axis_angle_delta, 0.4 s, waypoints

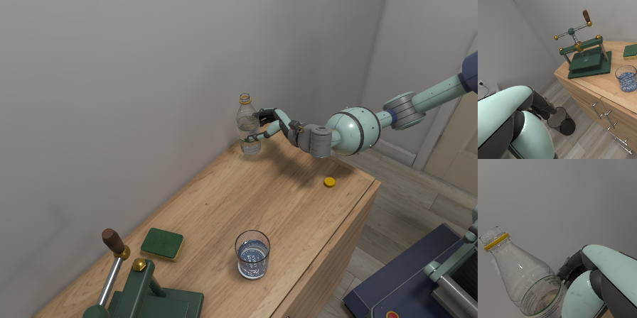R 506 -623 117, 69 -58 -42, -62 -78 7, 52, tips 15 11 124, 21 78 125, 3 77 125, -12 73 122. L 451 -48 358, 0 0 -100, -100 0 0, 96, tips 15 12 123, 21 -106 124, 4 -106 125, -13 -107 122. Camera 867 -14 793, -29 -59 -75, -85 52 -7

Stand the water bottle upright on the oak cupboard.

right position: -0.3 -0.5 -2.4; rotation: 0.44 -0.73 -0.52 2.9; gripper: 3.7; thumb: 0.1 2.4 -0.4; index: 0.0 -1.2 -0.2; middle: 0.0 -0.6 -0.2; ring: 0.0 -0.3 0.0
left position: 0.0 0.0 0.0
